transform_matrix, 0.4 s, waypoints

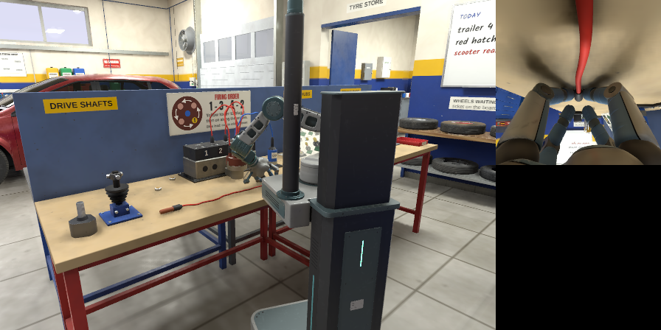R 486 29 27, 29 -68 -68, 84 -16 52, 26, tips 0 -22 158, 23 0 157, 0 23 157, -22 0 158. Base. Camera -919 536 500, 93 -25 -26, -27 -96 -1
matrix: 0.463 0.838 0.290 0.486 0.718 -0.163 -0.676 0.029 -0.519 0.521 -0.677 0.027; gripper: 0.026; thumb: 0.000 -0.022 0.158; index: 0.023 0.000 0.157; middle: 0.000 0.023 0.157; ring: -0.022 0.000 0.158
base: 0.000 0.000 0.000

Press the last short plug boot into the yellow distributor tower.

matrix: 0.462 0.839 0.288 0.486 0.717 -0.163 -0.677 0.028 -0.521 0.520 -0.677 0.025; gripper: 0.000; thumb: 0.000 0.010 0.136; index: -0.021 0.000 0.123; middle: 0.000 -0.021 0.123; ring: 0.023 0.000 0.122
